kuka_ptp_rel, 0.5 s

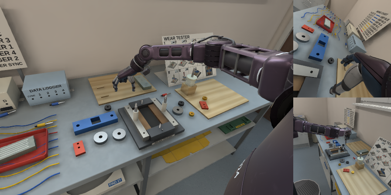R joints 74 51 -87 69 103 -44 -31, 595 -261 106, 0 0 -100, 77 64 0, 68, tips 13 -1 105, 20 80 106, 5 80 106, -9 34 55, -18 33 50. Torso joints 711. Base. Camera 178 156 514, 45 -65 -61, -79 -61 7

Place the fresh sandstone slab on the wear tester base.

PTP_REL {A1 0.12, A2 0.04, A3 -0.12, A4 0.33, A5 -0.29, A6 0.07, A7 0.42}
GRIP(68.1)
SET_base({forward -4.9, left -122.7, turn_left 8.20})
